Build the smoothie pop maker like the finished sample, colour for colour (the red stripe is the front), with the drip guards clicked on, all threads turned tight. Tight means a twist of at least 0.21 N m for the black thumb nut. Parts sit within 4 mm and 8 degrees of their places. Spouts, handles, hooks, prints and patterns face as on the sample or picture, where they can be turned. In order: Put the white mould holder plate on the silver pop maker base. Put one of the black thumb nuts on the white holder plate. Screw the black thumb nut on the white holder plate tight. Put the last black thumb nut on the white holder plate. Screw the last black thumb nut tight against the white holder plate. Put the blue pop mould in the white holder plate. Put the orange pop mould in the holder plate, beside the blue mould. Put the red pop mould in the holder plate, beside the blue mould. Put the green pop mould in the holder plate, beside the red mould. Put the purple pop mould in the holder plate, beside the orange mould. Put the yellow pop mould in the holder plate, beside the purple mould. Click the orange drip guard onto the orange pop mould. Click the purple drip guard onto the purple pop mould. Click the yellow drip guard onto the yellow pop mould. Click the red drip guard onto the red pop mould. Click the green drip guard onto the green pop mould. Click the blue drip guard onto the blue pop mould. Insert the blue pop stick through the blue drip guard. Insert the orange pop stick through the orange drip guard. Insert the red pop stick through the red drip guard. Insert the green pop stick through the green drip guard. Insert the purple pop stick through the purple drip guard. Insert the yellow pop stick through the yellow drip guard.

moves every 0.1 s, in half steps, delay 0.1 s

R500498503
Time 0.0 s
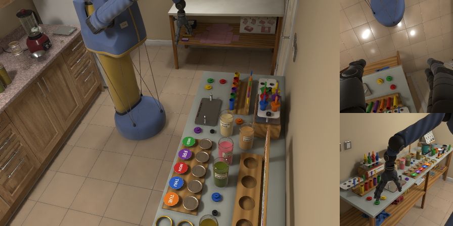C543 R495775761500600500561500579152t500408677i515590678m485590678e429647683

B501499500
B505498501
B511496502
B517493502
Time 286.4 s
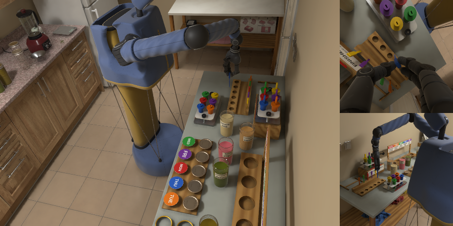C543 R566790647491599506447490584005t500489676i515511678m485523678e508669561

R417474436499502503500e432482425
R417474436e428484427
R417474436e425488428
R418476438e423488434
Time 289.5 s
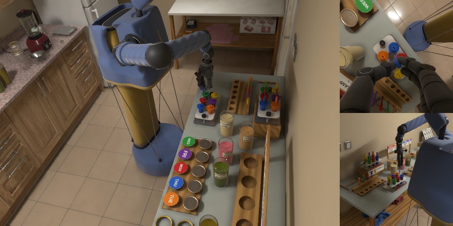C543 R522787612490599506450489586005t500489676i515511678m485523678e468667526

R475508483499506503500
R476510486499504503500
R484508494499502503500
R494504501
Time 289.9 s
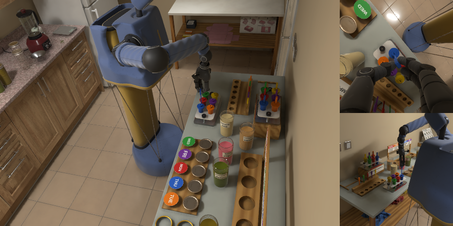C543 R518790609488599506452489587005t500489676i515511678m485523678e464669523

R499500503
hold
hold
hold
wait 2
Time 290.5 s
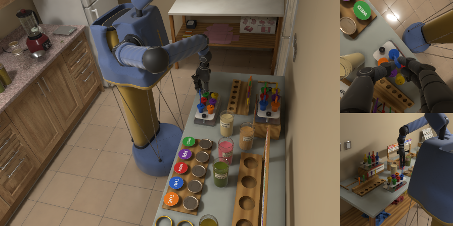C543 R518790609488599506452489587005t500489676i515511678m485523678e464670523

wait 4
R498504501
R499508498
R499506498
hold
hold
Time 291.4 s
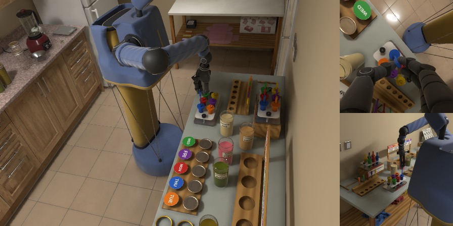C543 R518791608488599506452489587005t500489676i515511678m485523678e464671522

hold
R500506504e498502496
R498514505
R498526505500494500500
R498538505500488500500
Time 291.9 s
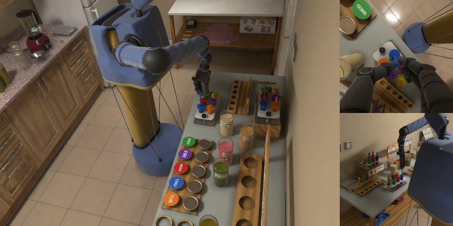C543 R518793608488599506452489587005t500489676i515511678m485523678e466672523

R498550505500484500500
R500554504499482498500e525532502
R498550505499482498500e522528501
R498542505500484500500e521526502
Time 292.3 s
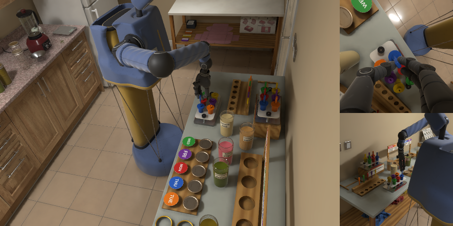C543 R518806609487599504440489580005t500489676i515511678m485523678e472678523

R500528504500488500500
R499518503
R499506503499498498500
hold
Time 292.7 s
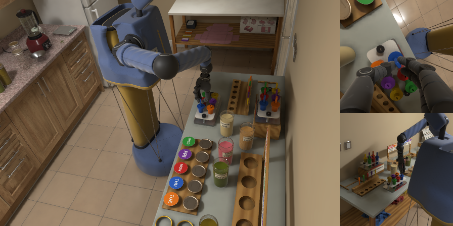C543 R518811609487599504436489576005t500489676i515511678m485523678e474681524

hold
Rt500501500i500497499
R499498503500498500500i500499500
Rt500499500i500501500m500501500
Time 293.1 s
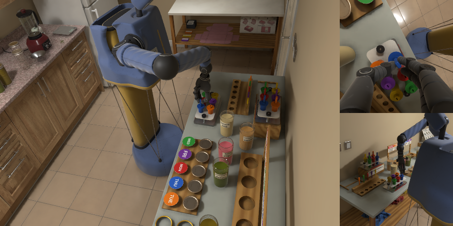C543 R518810609488599504435489576007t500488676i515512679m485523678e474681524

Rt500498500i500501500m500503500
Rt500497499i500502499m500504500
Rt500496500i500504500m500505500
Rt500489500i500511499m500505500
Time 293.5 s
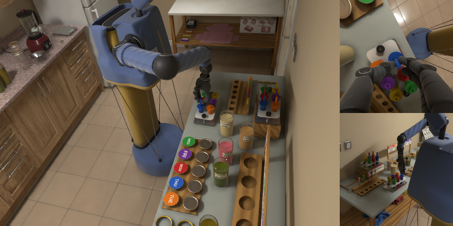C543 R518811609488599504435489575011t500486676i515514678m485525678e474681524

Ri500508500m500502500
Rt500493500m500498500
R499492503m500495500
R499482503m500494500
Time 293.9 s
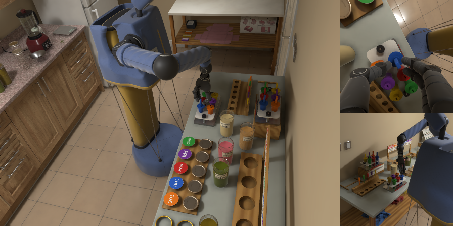C543 R518811609487599504435489575026t500476676i515522678m485527678e474680524

R502468504m500496500
R504458505
R517460514
R536472528500502500500
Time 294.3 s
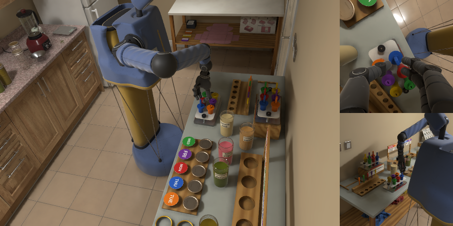C543 R519804609488599504435489575024t500476676i515522678m485523678e473676525

R558486542e549492537
R579496555500504500500e568498549
R591500563500504500500e577504556
R594504564e578510557
